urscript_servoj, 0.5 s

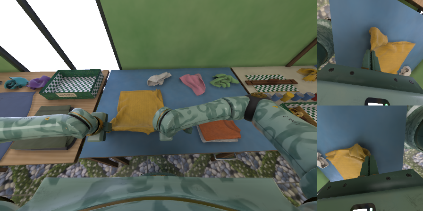R joints 70 18 -96 123 84 -118 52, 347 -24 884, 31 2 -95, -95 -3 -31, 2. L joints 67 65 -94 141 67 -94 23, 344 241 884, 32 1 -95, 95 3 32, 2. Torso joints 343. Base. Head 0 54. Camera 137 0 1369, 58 0 -81, 0 -100 0
servoj([1.2258, 0.3207, -1.6670, 2.1473, 1.4624, -2.0655, 0.9076]) # right
rq_move(250) # right
servoj([1.1650, 1.1288, -1.6338, 2.4586, 1.1734, -1.6467, 0.3996]) # left
rq_move(249) # left
set_torso([0.343])
set_base([0.000, 0.000, 0.0000])
set_head([0.0008, 0.9489])

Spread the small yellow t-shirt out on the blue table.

servoj([1.1010, 0.3069, -1.7592, 2.1446, 1.3728, -2.0240, 0.9461]) # right
rq_move(255) # right
servoj([1.0466, 1.1149, -1.7557, 2.4497, 1.0216, -1.5883, 0.4491]) # left
rq_move(255) # left
